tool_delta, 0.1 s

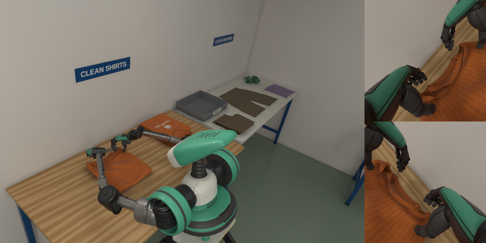R -306 1104 1409, -19 98 5, -94 -20 29, 63, tips 15 8 124, 21 86 126, 4 85 125, -12 86 122, -27 88 109. L -413 1103 1276, -10 98 17, 48 20 -85, 63, tips 15 -8 124, 21 -86 126, 4 -85 125, -13 -86 122, -27 -88 109. Base. Camera 1964, 6 51 86, 99 -11 0

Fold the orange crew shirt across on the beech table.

R498505498495501500501t500499500i500500499m500500500r500499500l500500500 L499495498505500500501t500500500i500500500m500500500r500500500l500500500 B500500500
